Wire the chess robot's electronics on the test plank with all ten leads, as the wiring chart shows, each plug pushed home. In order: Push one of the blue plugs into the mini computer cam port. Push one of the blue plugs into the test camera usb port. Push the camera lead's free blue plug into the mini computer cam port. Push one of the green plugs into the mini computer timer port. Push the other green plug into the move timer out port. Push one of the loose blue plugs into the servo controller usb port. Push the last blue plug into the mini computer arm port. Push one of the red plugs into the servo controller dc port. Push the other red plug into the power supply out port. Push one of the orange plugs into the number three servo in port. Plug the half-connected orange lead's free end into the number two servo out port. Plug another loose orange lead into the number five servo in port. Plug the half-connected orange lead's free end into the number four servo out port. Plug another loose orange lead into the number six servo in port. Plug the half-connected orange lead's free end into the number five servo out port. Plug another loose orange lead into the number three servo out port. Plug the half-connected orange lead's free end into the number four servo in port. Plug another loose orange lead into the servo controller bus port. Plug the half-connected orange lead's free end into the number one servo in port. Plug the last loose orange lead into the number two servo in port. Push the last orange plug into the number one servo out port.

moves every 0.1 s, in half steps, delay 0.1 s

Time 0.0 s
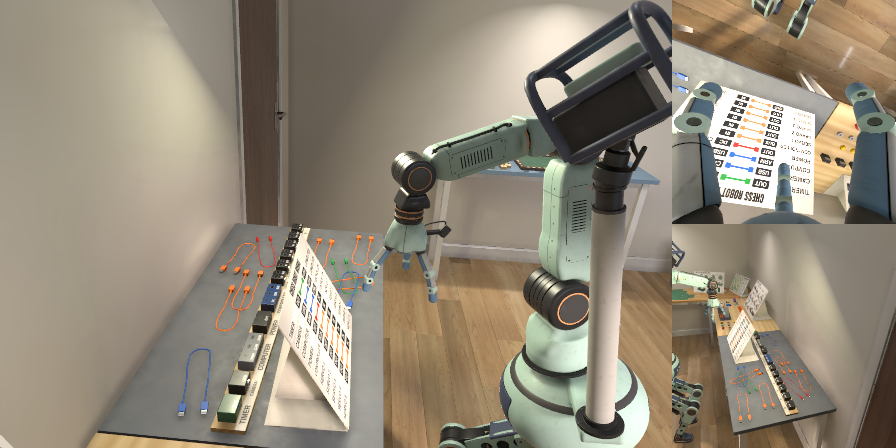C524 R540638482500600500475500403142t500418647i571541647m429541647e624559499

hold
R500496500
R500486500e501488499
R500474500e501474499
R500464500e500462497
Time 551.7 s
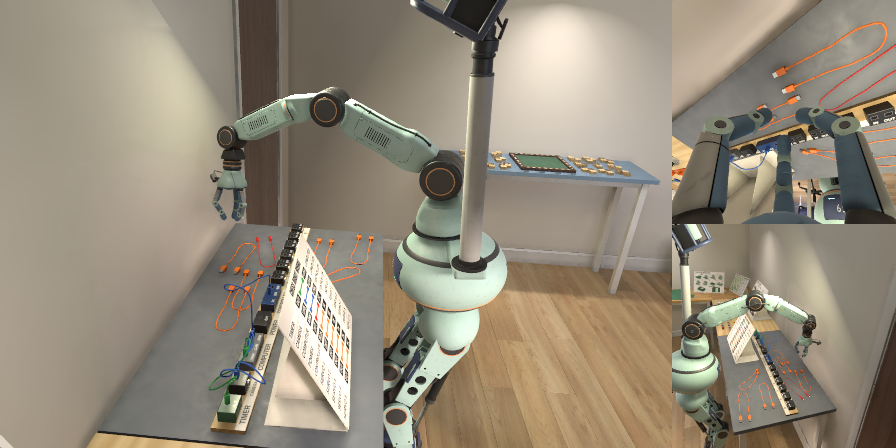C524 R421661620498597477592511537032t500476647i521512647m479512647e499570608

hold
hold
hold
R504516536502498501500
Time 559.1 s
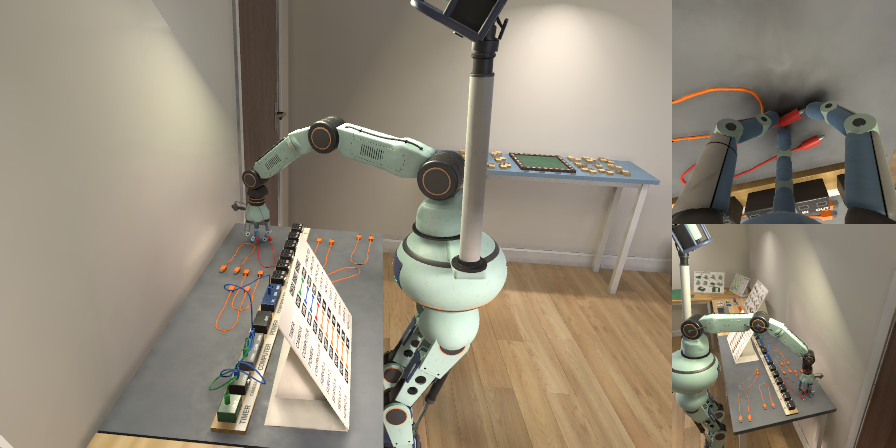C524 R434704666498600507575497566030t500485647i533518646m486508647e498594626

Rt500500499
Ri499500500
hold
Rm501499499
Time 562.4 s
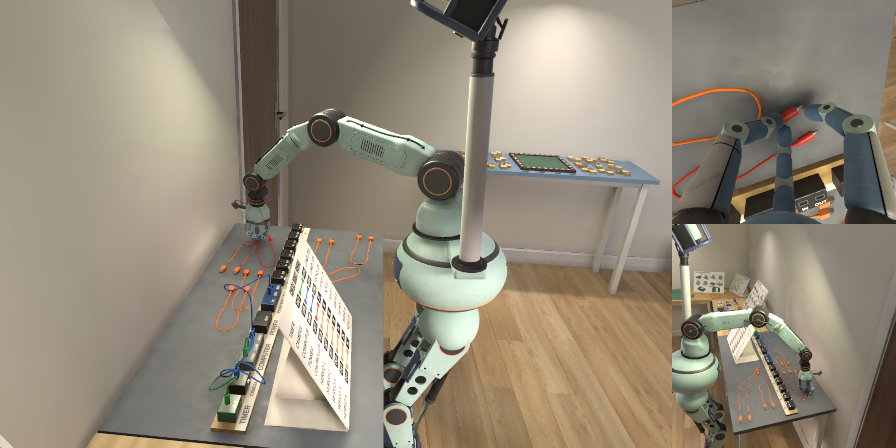C524 R434702667496598521575489565019t500491646i528517646m492505646e497588622

Ri497498500
Ri497498500
Ri497498500
Ri497498500
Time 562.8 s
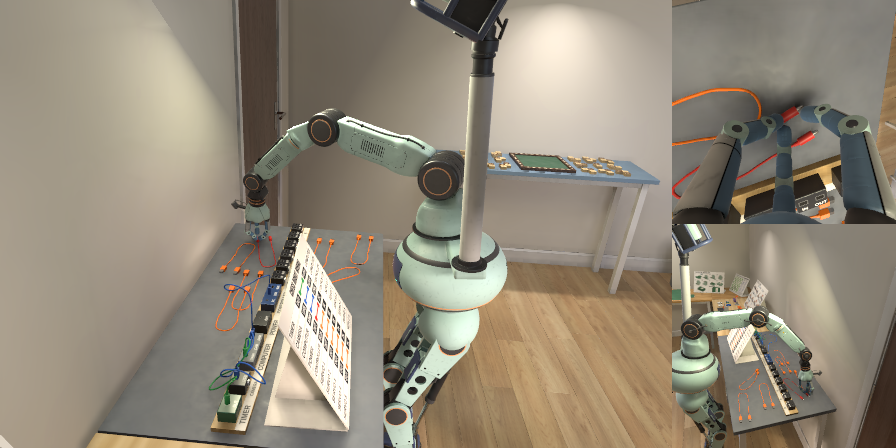C524 R434702667496598521575489565016t500491646i525515646m492505646e497588622

Ri497498500
Ri497498500
Ri497498500
Ri497498500
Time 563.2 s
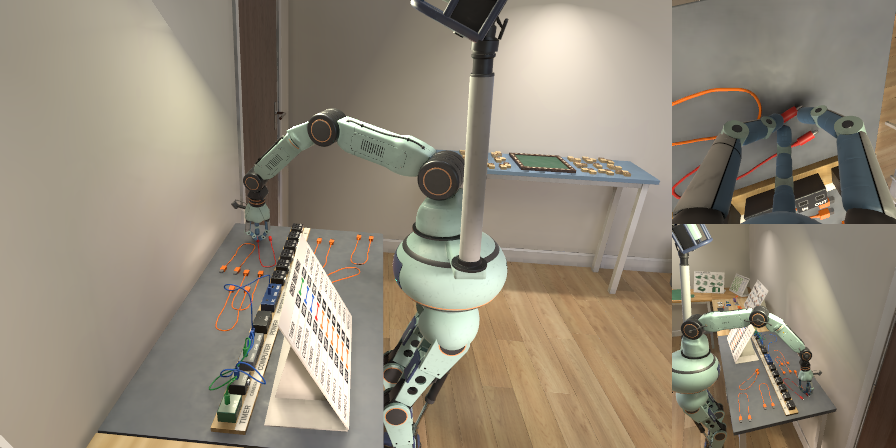C524 R434702667496598521575489565013t500491646i522512646m492505646e497588622

Rt500501500i499499500m502499499
Rt500505498i495497498m506496497
Rt500499500i497498500m499500500
hold
Rt500498501i498499501m498501501
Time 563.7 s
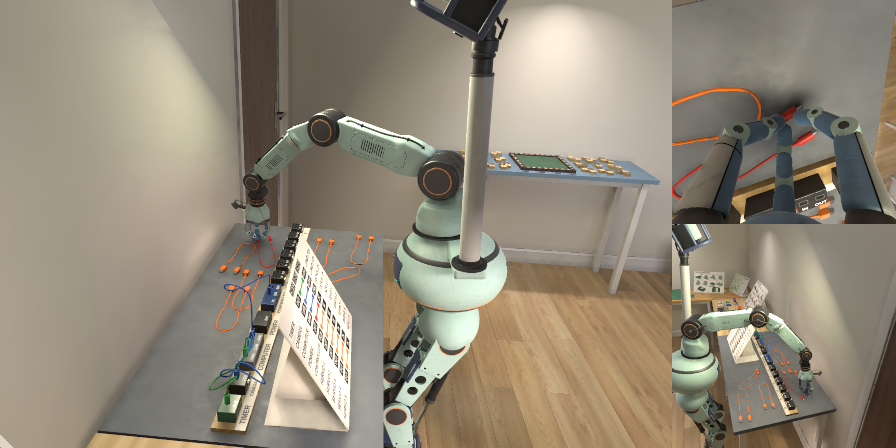C524 R434702667496598521575489565009t500491646i517510646m493504646e497588622

Ri497499501
Ri497498500
Ri496498500
Ri496497500
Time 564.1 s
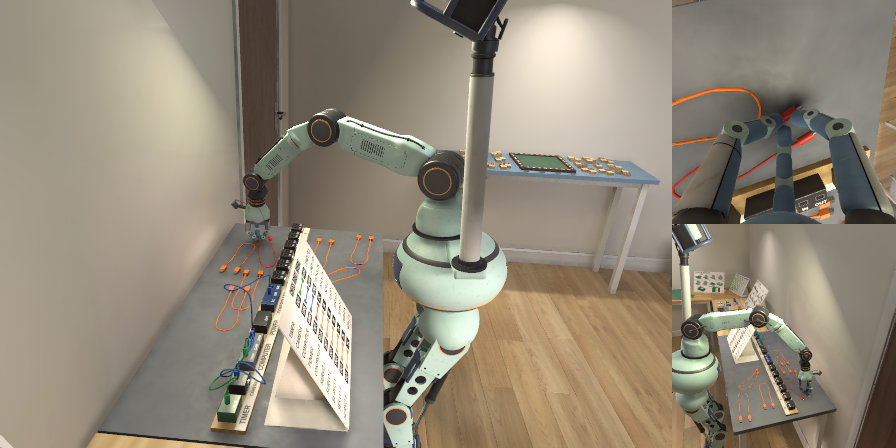C524 R434702667496598521575489565008t500490647i514508646m492505646e497588622

Ri496498500
Ri496498500
Rt500502499i498499499m503498499
Rt500501500i498499500m500499500
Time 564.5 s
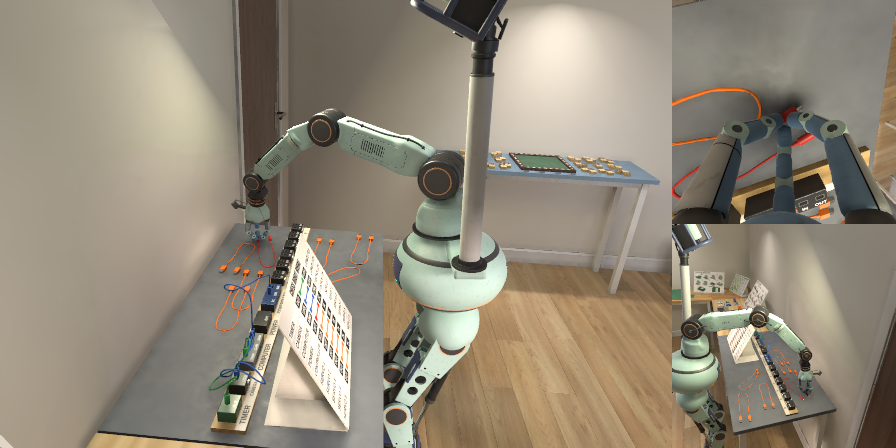C524 R434702667496598521575489565003t500491646i510506646m493504646e497588622

Rt500499500m499500500
Rt500499500
R500498500
hold
R500496500
R500496500
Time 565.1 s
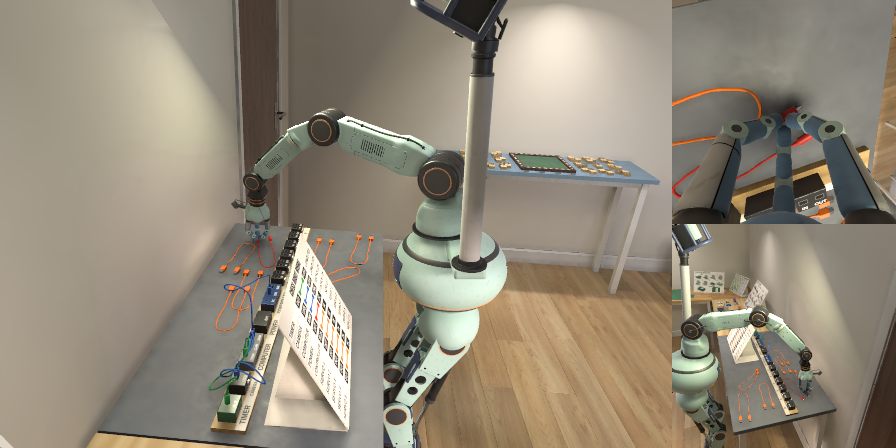C524 R434701667496598521575489565004t500490646i509505647m491505646e497587622

R500494500
R500494500
hold
hold
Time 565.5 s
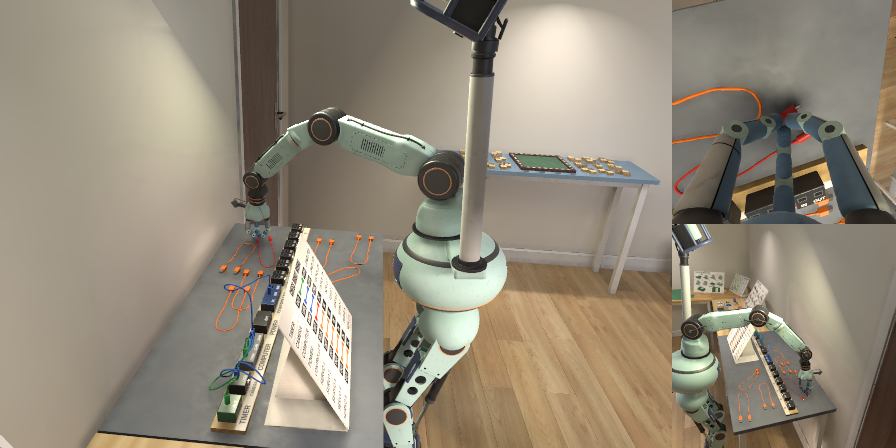C524 R434700667496598521575489565004t500490646i509505647m491505646e498587622

hold
Rt500497500i502501500m498502500
hold
Rt500496500i502501500
Rt500497500i502501500m497501500
Ri502501500m497501500
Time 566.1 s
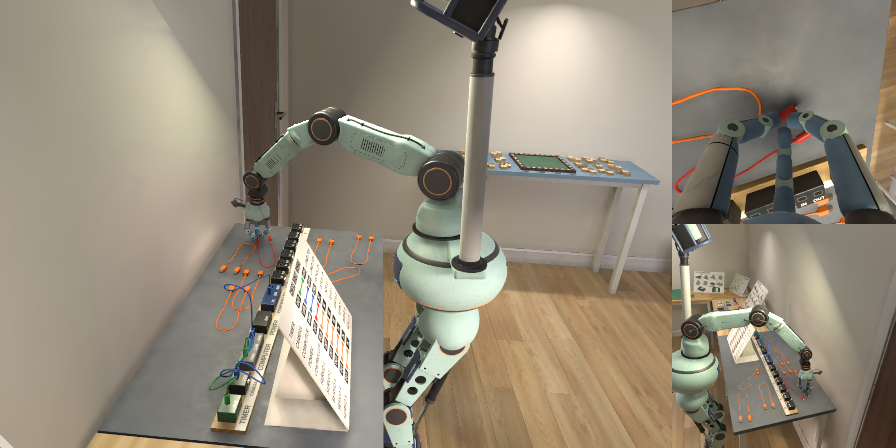C524 R434700667496598521575489565010t500486646i511506647m489507646e498587622

Ri502501500
Ri502501499
Ri502501499
hold
Ri502501499
Ri502501499
